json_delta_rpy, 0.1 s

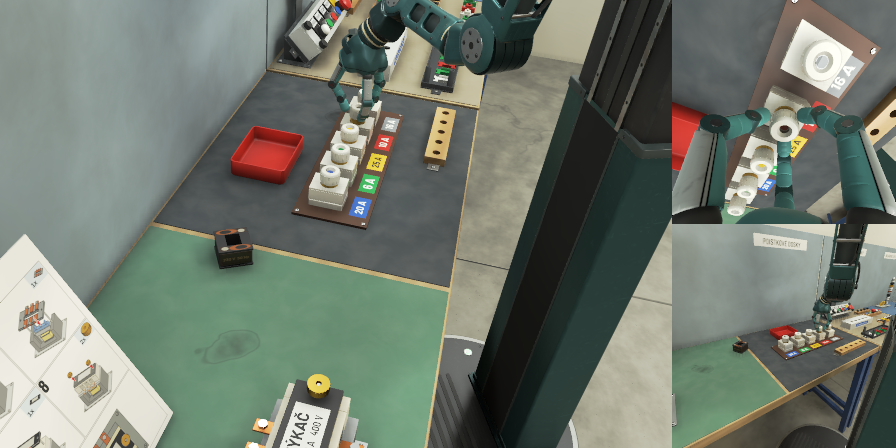R 230 -367 75, -1 0 -100, -88 48 1, 37, tips 0 -27 152, 23 13 152, -23 14 152. Base. Camera 547 826 749, -19 -76 -62, -98 18 8

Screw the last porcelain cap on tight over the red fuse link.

{"arm": {"rotation": {"roll": 0.0, "pitch": 0.1, "yaw": 12.0}, "grip": 0.27, "middle": {"middle_x": -1.3, "middle_y": 0.1, "middle_z": 0.5}}}
